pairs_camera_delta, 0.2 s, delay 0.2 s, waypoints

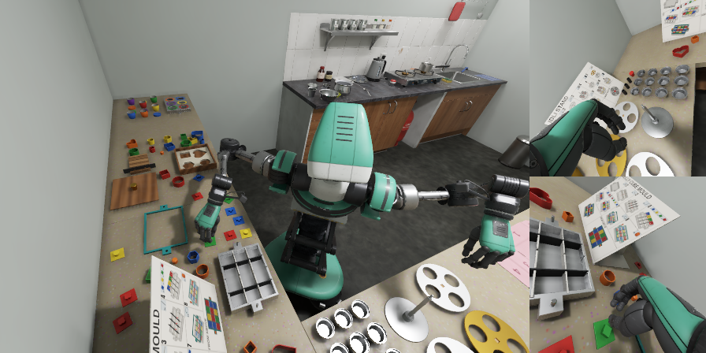R -211 235 927, -11 81 57, -39 49 -78, 11, tips 15 33 125, 23 60 126, 7 60 125, -10 40 66, -22 39 60. L 586 232 685, -8 76 65, 31 -60 74, 11, tips 15 -34 124, 24 -60 126, 6 -60 126, -10 -40 66, -21 -39 60. Base. Camera 854, 7 -77 -64

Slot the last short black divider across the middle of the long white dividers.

R: position x=-55 y=-23 z=+21 rotation rx=-1.2 ry=+13.3 rz=+11.5 grip=+1 thumb thumb_x=+0 thumb_y=+0 thumb_z=+0 index index_x=+0 index_y=+0 index_z=+0 middle middle_x=+0 middle_y=+0 middle_z=+1 ring ring_x=+0 ring_y=+0 ring_z=+0 little little_x=+0 little_y=+0 little_z=+0 | L: position x=+0 y=+0 z=+0 rotation rx=-0.7 ry=+0.4 rz=-0.4 thumb thumb_x=+0 thumb_y=+0 thumb_z=+0 index index_x=+0 index_y=-1 index_z=+0 middle middle_x=+0 middle_y=+0 middle_z=+0 little little_x=+0 little_y=+0 little_z=+0 | base forward=+0 left=+0 turn_left=+0.0
